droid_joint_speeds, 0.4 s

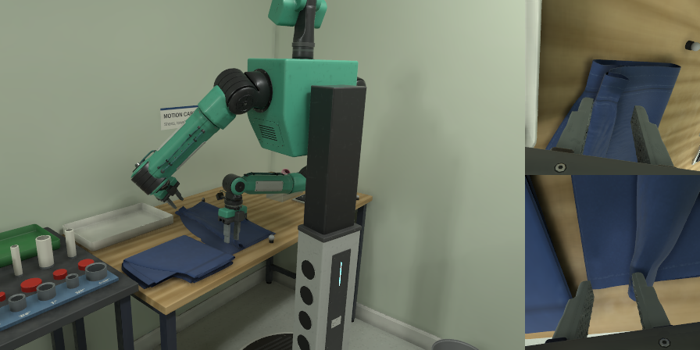R joints 16 -4 -85 93 18 -94 74, 201 184 55, -4 8 -100, 23 -97 -8, 39. L joints 31 34 -46 74 78 -58 27, 625 207 74, 15 -57 -80, 20 -78 59, 39. Torso joints 851. Base. Camera -974 930 702, 77 -58 -27, -60 -80 3

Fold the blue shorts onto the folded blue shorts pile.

[0.03, 0.02, 0.09, 0.17, 0.08, -0.07, -0.03, 0.56, 0.27, 0.06, -0.29, 0.23, -0.42, -0.37, 0.60, 0.56, -0.001, 0.000, 0.000, 0.000]
